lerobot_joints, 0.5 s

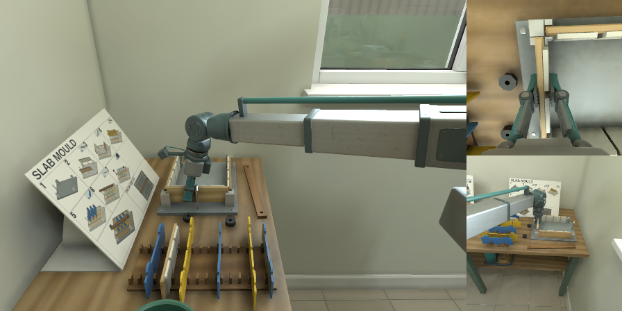R joints -62 81 186 171 7 -70 -31, 427 766 50, 0 23 -97, 100 3 0, 13. Torso joints 706. Base. Camera -334 623 567, 89 1 -45, 1 -100 1
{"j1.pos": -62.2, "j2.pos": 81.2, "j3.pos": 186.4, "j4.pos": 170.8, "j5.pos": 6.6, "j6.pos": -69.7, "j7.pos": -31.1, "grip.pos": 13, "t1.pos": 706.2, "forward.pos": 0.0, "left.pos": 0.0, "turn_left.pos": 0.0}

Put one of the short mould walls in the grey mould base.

{"j1.pos": -62.2, "j2.pos": 80.3, "j3.pos": 187.8, "j4.pos": 172.3, "j5.pos": 6.6, "j6.pos": -68.9, "j7.pos": -31.2, "grip.pos": 10, "t1.pos": 706.3, "forward.pos": -0.1, "left.pos": 0.0, "turn_left.pos": 0.0}
